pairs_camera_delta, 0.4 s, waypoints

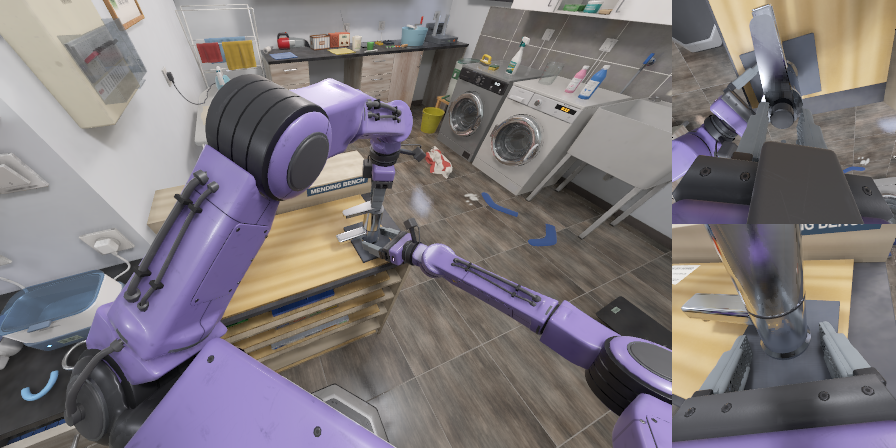R 127 47 728, -63 -23 74, 73 -51 46, 78. L 112 -72 627, 0 67 74, 5 -74 67, 35. Base. Head 26 48. Camera 612, 0 -67 -74

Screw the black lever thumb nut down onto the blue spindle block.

R: position x=+1 y=+11 z=+13 rotation rx=-1.4 ry=+0.9 rz=-1.2 | L: position x=+0 y=+0 z=+4 rotation rx=-0.6 ry=+30.3 rz=+33.4 grip=-15 | base forward=+0 left=+0 turn_left=+0.0
